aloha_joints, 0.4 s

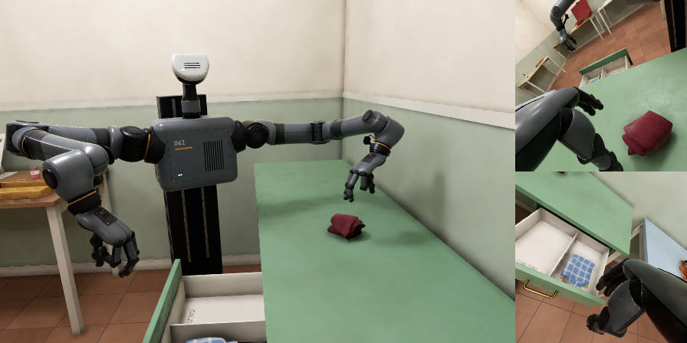R joints 72 92 -69 111 110 -63 -24, 538 -312 959, -12 -19 -97, 55 80 -23, 44, tips 17 17 124, 26 77 125, 6 77 125, -13 40 66. L joints -1 85 14 98 122 -93 -70, 440 446 964, 0 1 -100, -14 99 1, 92, tips 17 8 124, 29 -101 125, 6 -101 125, -13 -40 67. Torso joints 590. Base. Camera 1282 -276 1338, -89 38 -26, 40 92 -4
[-0.022, 1.479, 0.253, 1.717, 2.125, -1.617, -1.217, 0.96, 0.017, 0.008, 0.124, 0.029, -0.101, 0.125, 0.006, -0.101, 0.125, -0.013, -0.040, 0.067, 1.253, 1.614, -1.206, 1.934, 1.922, -1.095, -0.418, 0.46, 0.017, 0.017, 0.124, 0.026, 0.077, 0.125, 0.006, 0.077, 0.125, -0.013, 0.040, 0.066, 0.590, 0.000, 0.000, 0.000]

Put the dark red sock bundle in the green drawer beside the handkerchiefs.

[-0.022, 1.480, 0.252, 1.717, 2.125, -1.617, -1.218, 0.96, 0.017, 0.007, 0.124, 0.028, -0.101, 0.125, 0.006, -0.101, 0.125, -0.013, -0.040, 0.067, 1.240, 1.704, -1.182, 1.913, 1.977, -1.146, -0.469, 0.46, 0.017, 0.017, 0.124, 0.027, 0.077, 0.125, 0.006, 0.077, 0.125, -0.013, 0.040, 0.067, 0.590, 0.000, 0.000, 0.000]
